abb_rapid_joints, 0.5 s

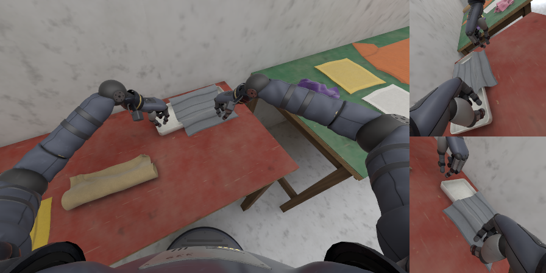R joints 70 35 -81 90 67 -51 11, 594 -72 899, 0 0 -100, 70 72 0, 0, tips 15 35 124, 16 58 125, 6 44 74, -10 40 66, -21 39 60. L joints 41 41 -41 99 66 -69 -15, 554 173 899, -1 0 -100, -62 78 0, 0, tips 15 -35 124, 16 -57 125, 6 -43 74, -10 -40 67, -21 -39 60. Torso joints 705. Base. Head 0 54. Camera 123 0 1407, 58 0 -81, 0 -100 0
T_ROB_R: MoveAbsJ [70.1,34.8,-80.9,90.1,67.4,-51.2,11.0], vmax, fine, tool0;
T_ROB_R: g_MoveTo 0.4;
T_ROB_R: Set_thumb [15.2,35.4,124.2];
T_ROB_R: Set_index [16.0,57.8,125.5];
T_ROB_R: Set_middle [5.9,43.8,74.0];
T_ROB_R: Set_ring [-9.7,40.4,66.2];
T_ROB_R: Set_little [-21.2,39.0,59.9];
T_ROB_L: MoveAbsJ [41.4,41.3,-40.7,98.6,65.9,-69.5,-14.5], vmax, fine, tool0;
T_ROB_L: g_MoveTo 0.0;
T_ROB_L: Set_thumb [14.7,-35.4,124.2];
T_ROB_L: Set_index [15.9,-57.5,125.2];
T_ROB_L: Set_middle [6.2,-43.4,74.5];
T_ROB_L: Set_ring [-9.9,-40.2,66.6];
T_ROB_L: Set_little [-21.0,-39.3,59.9];
Set_torso [704.8];
Set_base [0.0,0.0,0.0];
Set_head [0.0,54.3];

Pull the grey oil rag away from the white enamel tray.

T_ROB_R: MoveAbsJ [69.9,33.6,-80.7,75.3,68.3,-47.3,10.3], vmax, fine, tool0;
T_ROB_R: g_MoveTo 0.0;
T_ROB_R: Set_thumb [15.2,36.4,124.2];
T_ROB_R: Set_index [16.0,56.8,125.5];
T_ROB_R: Set_middle [6.9,43.8,74.0];
T_ROB_R: Set_ring [-10.7,40.4,66.2];
T_ROB_R: Set_little [-21.3,39.0,60.0];
T_ROB_L: MoveAbsJ [42.7,29.6,-46.3,96.3,49.3,-68.9,1.9], vmax, fine, tool0;
T_ROB_L: Set_thumb [14.9,-36.0,124.2];
T_ROB_L: Set_index [16.1,-56.9,125.2];
T_ROB_L: Set_middle [6.1,-43.4,74.0];
T_ROB_L: Set_ring [-9.9,-40.2,66.3];
T_ROB_L: Set_little [-21.2,-39.3,59.6];
Set_head [-0.1,54.3];
